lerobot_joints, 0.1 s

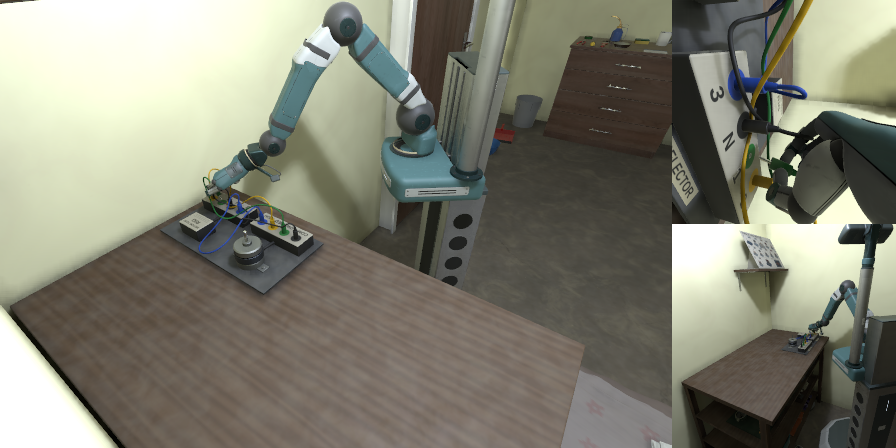R joints -13 35 115 -31 -57, 672 118 84, 64 -37 -67, 57 82 9, 2, tips 18 34 106, 19 57 108, 6 45 63. Torso joints 622. Base. Camera 327 1087 667, -2 -80 -60, -100 3 -2
{"j1.pos": -12.8, "j2.pos": 34.6, "j3.pos": 115.4, "j4.pos": -31.4, "j5.pos": -57.3, "grip.pos": 2, "thumb_x.pos": 18.0, "thumb_y.pos": 34.2, "thumb_z.pos": 106.1, "index_x.pos": 18.6, "index_y.pos": 57.0, "index_z.pos": 108.1, "middle_x.pos": 6.1, "middle_y.pos": 45.3, "middle_z.pos": 62.8, "t1.pos": 621.8, "forward.pos": 0.0, "left.pos": 0.0, "turn_left.pos": 0.0}

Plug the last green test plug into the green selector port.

{"j1.pos": -12.7, "j2.pos": 34.5, "j3.pos": 115.5, "j4.pos": -31.3, "j5.pos": -57.3, "grip.pos": 0, "thumb_x.pos": 18.3, "thumb_y.pos": 39.1, "thumb_z.pos": 104.1, "index_x.pos": 19.6, "index_y.pos": 50.9, "index_z.pos": 105.9, "middle_x.pos": 6.1, "middle_y.pos": 45.4, "middle_z.pos": 62.8, "t1.pos": 621.8, "forward.pos": 0.1, "left.pos": 0.0, "turn_left.pos": 0.0}
